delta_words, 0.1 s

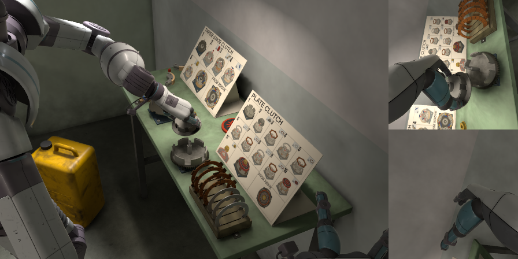R 314 596 506, 44 -11 89, 88 24 -41, 119, tips 21 -14 152, 30 130 154, 6 130 155. L -30 850 1172, 26 82 51, -90 0 45, 47, tips 22 -12 153, 22 -103 155, 8 -56 79. Camera 1827, 0 61 80, 100 0 0

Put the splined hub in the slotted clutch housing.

R up 1 tipaway 0t500500500 L right 9 near 42 cw 6 close 15t502463494i504535494m500500500
